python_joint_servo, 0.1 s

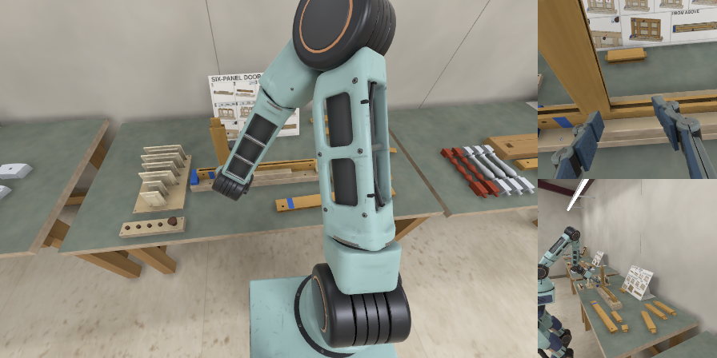R joints 0 38 42 136 51 -57 135, 502 201 155, 76 2 -65, 15 -98 15, 66. Torso joints 359. Base. Camera -6 129 728, 61 -5 -79, -8 -100 0
arm.servo_j([0.008, 0.671, 0.725, 2.382, 0.886, -0.988, 2.360])
arm.gripper.move(0.066)
torso.move(0.359)
base.move(0.000, 0.000, 0.000)

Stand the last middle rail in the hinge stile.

arm.servo_j([0.147, 0.566, 0.682, 2.365, 0.879, -0.707, 2.144])
